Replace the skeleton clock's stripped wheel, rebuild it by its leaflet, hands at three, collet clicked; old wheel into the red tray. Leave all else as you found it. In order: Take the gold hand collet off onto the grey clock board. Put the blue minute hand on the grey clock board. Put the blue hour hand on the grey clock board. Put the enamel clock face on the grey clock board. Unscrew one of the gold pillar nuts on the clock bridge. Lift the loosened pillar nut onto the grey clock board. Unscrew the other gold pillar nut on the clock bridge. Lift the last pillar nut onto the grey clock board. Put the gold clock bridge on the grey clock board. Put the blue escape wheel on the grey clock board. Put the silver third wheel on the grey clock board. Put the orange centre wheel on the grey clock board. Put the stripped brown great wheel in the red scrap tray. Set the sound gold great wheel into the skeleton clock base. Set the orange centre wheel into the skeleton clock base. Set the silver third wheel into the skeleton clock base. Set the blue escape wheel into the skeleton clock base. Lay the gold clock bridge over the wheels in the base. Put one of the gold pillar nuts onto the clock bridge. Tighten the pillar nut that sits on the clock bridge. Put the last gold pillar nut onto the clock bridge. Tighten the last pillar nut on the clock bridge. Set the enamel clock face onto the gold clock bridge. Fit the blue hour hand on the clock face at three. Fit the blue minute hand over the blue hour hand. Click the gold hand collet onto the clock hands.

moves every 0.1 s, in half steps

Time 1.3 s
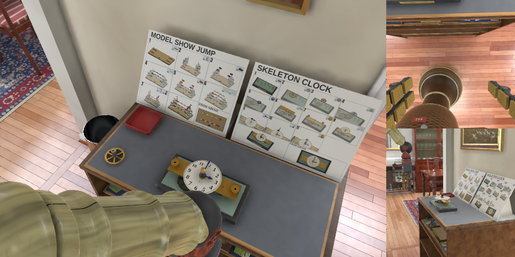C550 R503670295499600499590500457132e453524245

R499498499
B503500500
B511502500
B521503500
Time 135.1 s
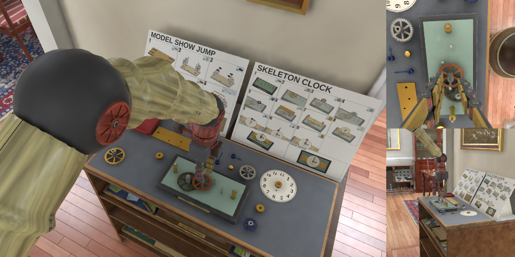C550 R511690370500600500455500411028e472549303

hold
hold
R501506499
R501516499
R501526496
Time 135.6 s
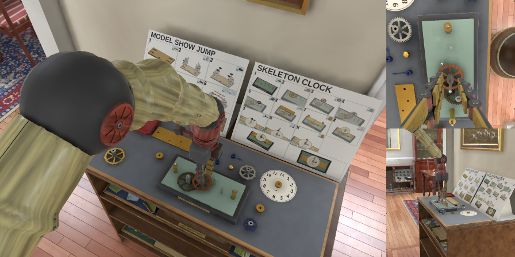C550 R511693369500600500455500411028e473550304

R500530497
R500524497
R500514497
hold
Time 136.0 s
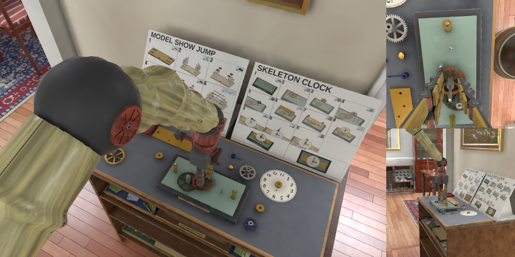C550 R511698369500600500455500411028e474553306

hold
R499496499501500499480
hold
hold
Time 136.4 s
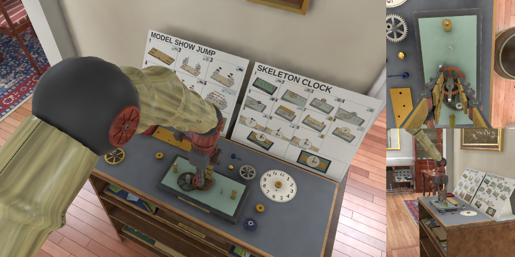C550 R511698369500600500455501411027e474553306

R501496499
hold
hold
hold
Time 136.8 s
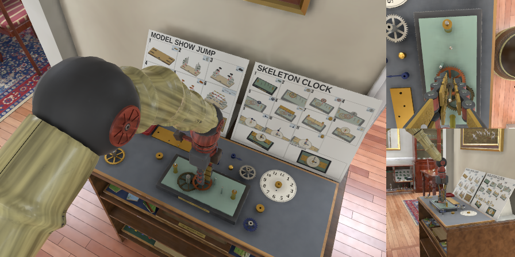C550 R511698369500600500455500411012e474553306

hold
hold
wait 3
R500486497
R500474497
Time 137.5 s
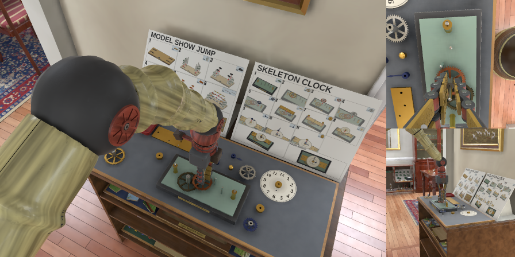C550 R511697369500600500455500411012e473552305

R500460497
R500452497
R500448497
R500448497
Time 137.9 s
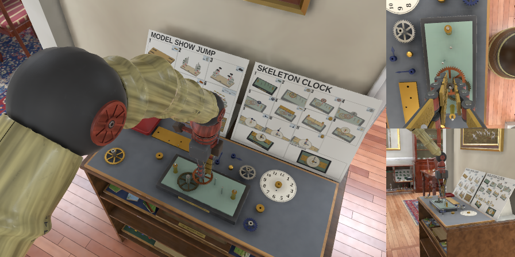C550 R511687369501600501455501411012e471547302

R500450497
R500450497
R499448499
R496448499
